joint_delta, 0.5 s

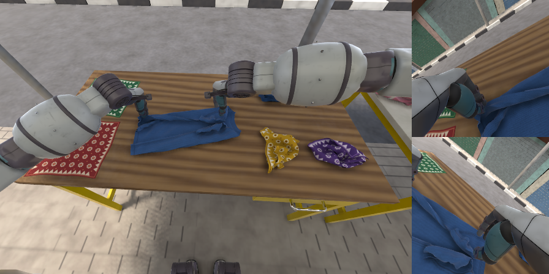R joints 112 42 -105 117 43 -64 78, 690 -61 900, 0 0 -100, 98 19 0, 30, tips 21 33 153, 30 83 154, 6 83 155. L joints 60 53 -45 114 30 -78 57, 710 287 851, 0 1 -100, -98 -18 0, 0, tips 20 -48 154, 31 -60 154, 5 -62 155. Torso joints 461. Base. Head 0 56. Camera 198 0 1407, 56 0 -83, 0 -100 0

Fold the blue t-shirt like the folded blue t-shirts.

R499500500500500500500501t500500500i500500500m500500500 L525478497442507518469500t505470488i497518493m501510495 B500500500
